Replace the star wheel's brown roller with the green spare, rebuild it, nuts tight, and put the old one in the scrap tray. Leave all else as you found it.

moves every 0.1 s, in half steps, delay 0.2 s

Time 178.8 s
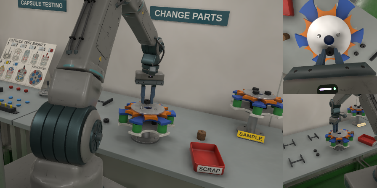C517 R514584483500600501401500489035e481482414

hold
R498500502500488500500
R498500502500446500500
R498500500500402500500
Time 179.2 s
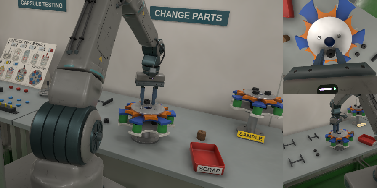C517 R514584483500600500401500485035e481482414

R500498500500382500500
R500498500500378500500
R500498500500378500500
R502500500500378500500
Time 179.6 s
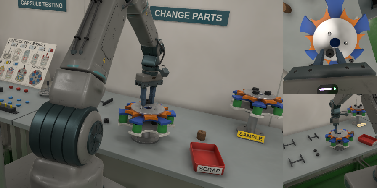C517 R514584483500600500440500420035e486482412

R502500500500378500500
R500500500500378500500
R500498500500378502500
R500498500500378502500
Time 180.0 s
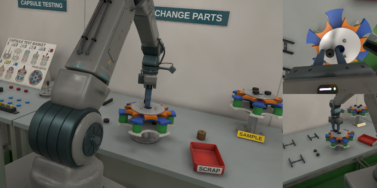C517 R514584483501600500525500403035e493482410

R502500500502376500500e540504486
R500500500502376500500
R500500500502378500500
R500500500500378500500
